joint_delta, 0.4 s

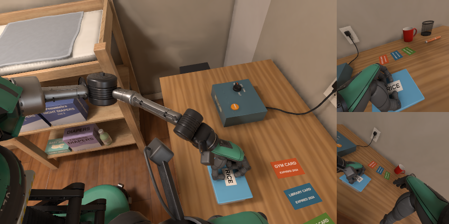R joints 96 40 -57 105 58 -98 52, 581 -133 253, 0 0 -100, 100 0 0, 96, tips 15 -12 123, 21 106 124, 4 106 125, -13 107 122, -28 104 102. L joints 74 27 -62 83 47 -58 58, 668 17 52, 0 -41 -91, -100 0 0, 16, tips 17 -22 107, 18 -63 109, 6 -44 67, -10 -42 60, -22 -40 54. Torso joints 153. Camera 510 -149 625, 2 61 -79, 99 -15 -9

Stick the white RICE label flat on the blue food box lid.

R500500500500500500500500 L502500502502502496499501t500501500i500499500m500500500r500500500l500500500
